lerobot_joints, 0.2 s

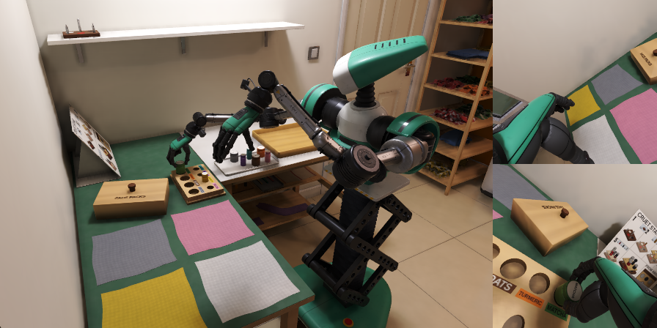R joints 29 63 -9 75 62 -60 -3, 552 -559 83, 2 -2 -100, 99 -13 2, 35, tips 15 22 124, 24 72 125, 6 73 125, -10 42 56, -22 42 51. L joints 97 10 -54 81 48 -107 52, 566 -4 375, 0 1 -100, -100 0 0, 96, tips 15 12 123, 21 -106 124, 4 -106 125, -13 -107 122, -28 -104 102. Torso joints 244. Base. Camera 992 795 815, -45 -76 -47, -86 50 0
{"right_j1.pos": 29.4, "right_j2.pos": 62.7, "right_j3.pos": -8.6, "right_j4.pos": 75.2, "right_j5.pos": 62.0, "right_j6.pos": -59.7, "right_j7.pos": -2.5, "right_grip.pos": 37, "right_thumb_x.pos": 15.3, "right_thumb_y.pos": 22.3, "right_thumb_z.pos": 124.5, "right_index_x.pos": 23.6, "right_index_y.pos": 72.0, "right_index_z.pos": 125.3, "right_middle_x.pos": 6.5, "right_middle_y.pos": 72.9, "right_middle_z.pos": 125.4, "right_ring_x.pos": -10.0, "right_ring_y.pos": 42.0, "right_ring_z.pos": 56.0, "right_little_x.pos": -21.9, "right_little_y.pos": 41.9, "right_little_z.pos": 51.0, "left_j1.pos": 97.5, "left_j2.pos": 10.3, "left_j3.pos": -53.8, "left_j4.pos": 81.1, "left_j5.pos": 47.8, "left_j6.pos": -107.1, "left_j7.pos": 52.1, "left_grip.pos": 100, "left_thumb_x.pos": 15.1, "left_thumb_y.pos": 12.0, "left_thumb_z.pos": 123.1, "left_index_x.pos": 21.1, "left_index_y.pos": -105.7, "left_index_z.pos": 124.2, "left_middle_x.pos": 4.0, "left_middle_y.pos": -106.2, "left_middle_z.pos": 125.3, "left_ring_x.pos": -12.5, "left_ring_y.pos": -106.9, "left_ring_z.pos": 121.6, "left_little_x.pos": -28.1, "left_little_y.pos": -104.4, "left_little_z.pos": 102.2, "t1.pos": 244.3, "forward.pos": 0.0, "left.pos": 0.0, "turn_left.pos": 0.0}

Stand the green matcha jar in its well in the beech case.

{"right_j1.pos": 29.6, "right_j2.pos": 62.4, "right_j3.pos": -8.7, "right_j4.pos": 74.6, "right_j5.pos": 62.2, "right_j6.pos": -59.6, "right_j7.pos": -3.1, "right_grip.pos": 21, "right_thumb_x.pos": 16.2, "right_thumb_y.pos": 37.0, "right_thumb_z.pos": 121.7, "right_index_x.pos": 22.7, "right_index_y.pos": 64.7, "right_index_z.pos": 123.7, "right_middle_x.pos": 6.4, "right_middle_y.pos": 66.2, "right_middle_z.pos": 123.5, "right_ring_x.pos": -10.4, "right_ring_y.pos": 41.5, "right_ring_z.pos": 56.6, "right_little_x.pos": -21.6, "right_little_y.pos": 41.9, "right_little_z.pos": 50.9, "left_j1.pos": 97.4, "left_j2.pos": 10.3, "left_j3.pos": -53.8, "left_j4.pos": 81.1, "left_j5.pos": 47.8, "left_j6.pos": -107.1, "left_j7.pos": 52.1, "left_grip.pos": 100, "left_thumb_x.pos": 15.1, "left_thumb_y.pos": 12.0, "left_thumb_z.pos": 123.1, "left_index_x.pos": 21.1, "left_index_y.pos": -105.7, "left_index_z.pos": 124.2, "left_middle_x.pos": 4.0, "left_middle_y.pos": -106.2, "left_middle_z.pos": 125.3, "left_ring_x.pos": -12.5, "left_ring_y.pos": -106.9, "left_ring_z.pos": 121.6, "left_little_x.pos": -28.1, "left_little_y.pos": -104.4, "left_little_z.pos": 102.2, "t1.pos": 244.3, "forward.pos": 0.0, "left.pos": 0.0, "turn_left.pos": 0.0}
